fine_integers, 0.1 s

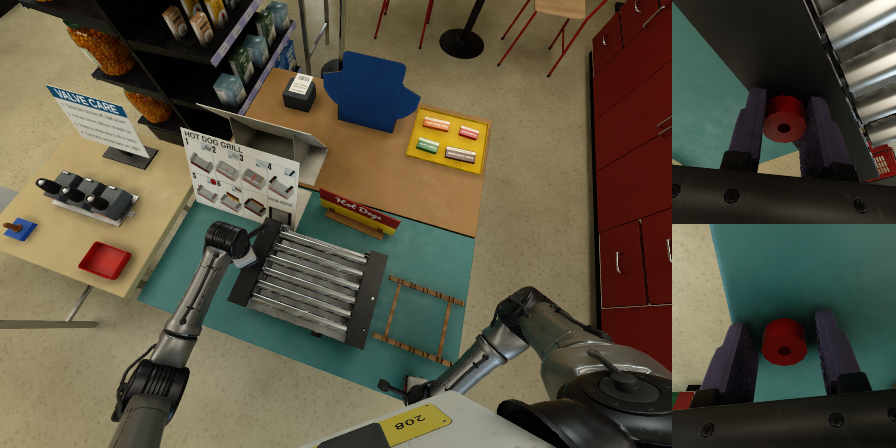R -34 -178 14, 0 0 -100, 91 -41 0, 45. L 474 177 173, 0 0 -100, -97 -24 0, 28. Base. Head -17 69. Camera 213 -17 942, 34 -11 -93, -29 -96 0
-3427,-17773,1388,-26405,-16990,53,4534,47427,17672,17346,24731,-19341,-27,2767,0,0,0,-2991,12015

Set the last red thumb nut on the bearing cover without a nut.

-3401,-17784,1311,-26409,-16989,59,534,47445,17728,17329,24731,-19368,-7,7,15,-14,3,-2997,12012
